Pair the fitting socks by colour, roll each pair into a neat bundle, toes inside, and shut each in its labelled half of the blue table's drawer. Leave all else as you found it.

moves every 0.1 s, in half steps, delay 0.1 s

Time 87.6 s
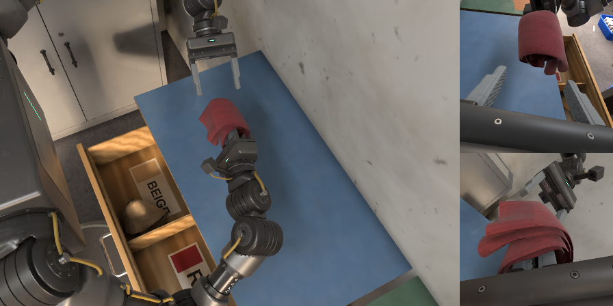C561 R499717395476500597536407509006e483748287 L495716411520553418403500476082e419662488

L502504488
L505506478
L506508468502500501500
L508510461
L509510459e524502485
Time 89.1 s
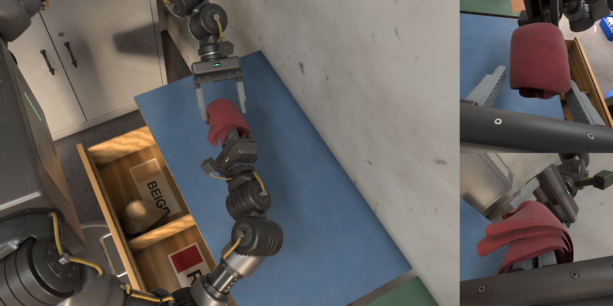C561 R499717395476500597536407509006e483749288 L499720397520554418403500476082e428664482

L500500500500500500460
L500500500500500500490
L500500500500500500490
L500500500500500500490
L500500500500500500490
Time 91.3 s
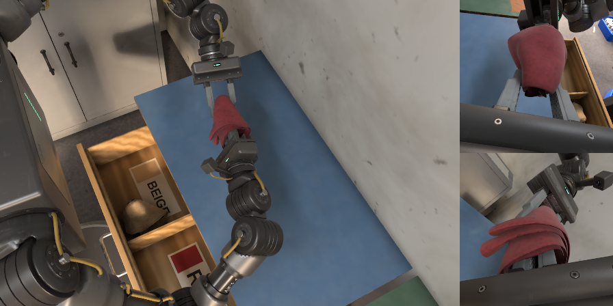C561 R499717395476501597536407509006e483749288 L499720397519553418403499476037e428665482

hold
L503498499501498498490
L503496499501498498490
R495502503 L503496499499500497490
R495502503500498500490 L505496497499500497490
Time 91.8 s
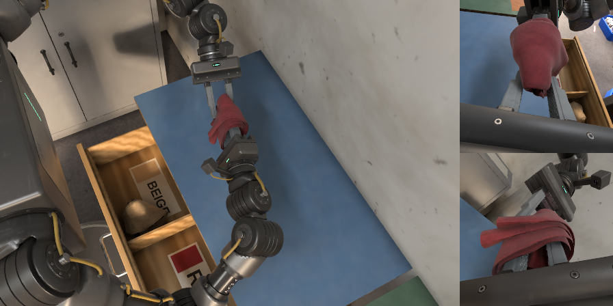C561 R500717395477500597535407509023e483749288 L498721397519554418403499476030e428664483

L505498497501498498490
L505498497501498498490
L503500497501500498490
R493500502501498498503 L503500497499500497490
R495500496502498494500 L504500495500498500490
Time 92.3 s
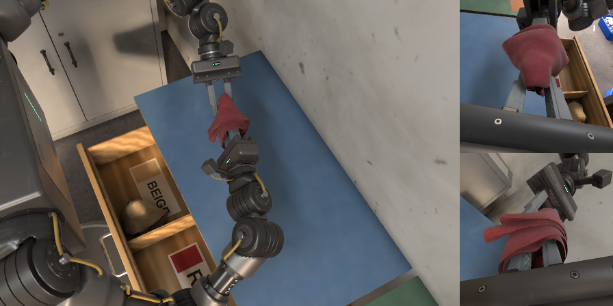C561 R500717394476501597534406509014e483749287 L498720397519554418403499477023e428664483

R499500485505498485500 L504500495500498500490
R502498473507498473500 L504498495501498498490
R506500462509500465500 L503500497501498498491
R508500454511500459500 L501500498500498500492
R511500451510500457500 L500500500500500500493
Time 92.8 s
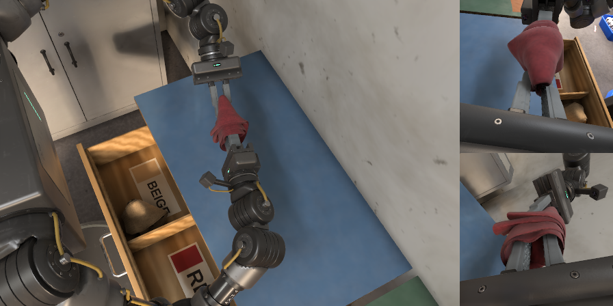C561 R501717387476500597510401503017e483748280 L499720397520554418403500476014e428664482

R511498451510500455500 L500500500500500500493
R511500451510498455500 L500500500500500500493
R511500451510498455500
R511500453509500459500
R510500457508500461500
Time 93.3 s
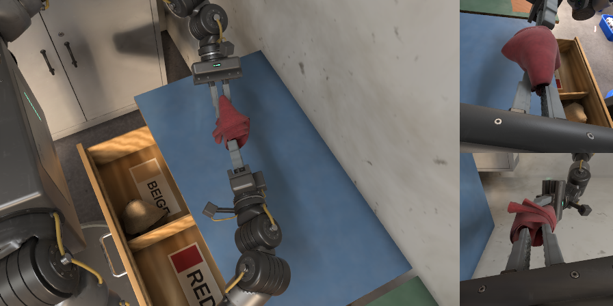C561 R505717374476500597470405493017e484745267 L499720397520554418403500476014e428664482

R507500466508500469500
R505500477505500478500
R502500486504500489500
hold
hold
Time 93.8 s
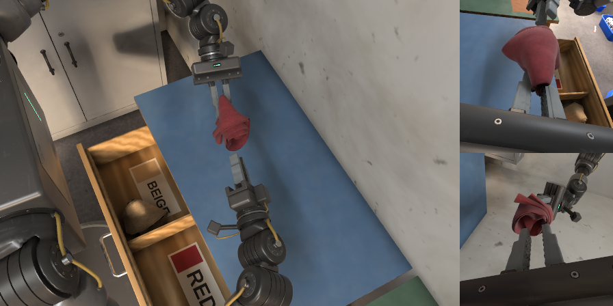C561 R506717368476500597454412489017e483744261 L499720397520554418403500476014e428664482

hold
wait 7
R504504487496502492538 L496506486
R510510470492504485500 L492514466
R516520444487510475500 L485526436
R523526423484514465500 L479536414
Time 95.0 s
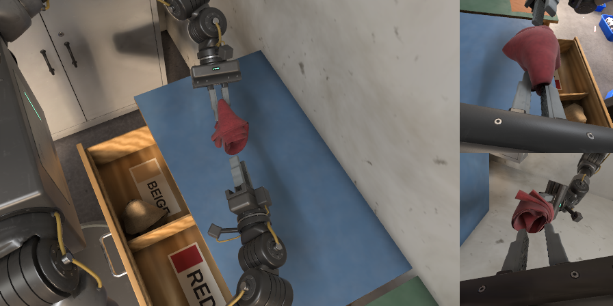C561 R507719364478505597448415493038e483741255 L498723392520554418403500476014e431667481

R530532407482516458500 L475546395
R532534399479516455500 L473550386
R531534403479516455500 L473552382500498500500e557542441
R527528416481514460500 L474552385502496501500
R520522437486512470500e465480453 L472554384504492501500
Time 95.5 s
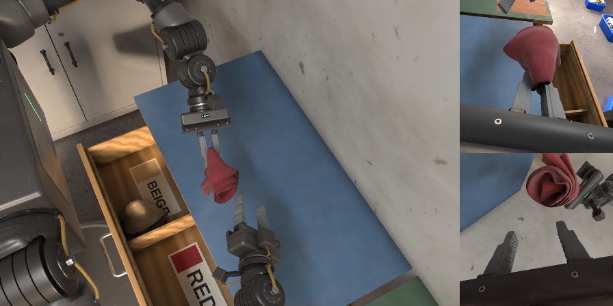C561 R515727340498526596420441515055e475731232 L492735364520554418403500476014e444678467

R513514458492508480500e473490472 L472554384506490502500
R507508479495504490500 L474554385510488503500
L477554390510486501500
L476558391510484501500
L476564398510484503500
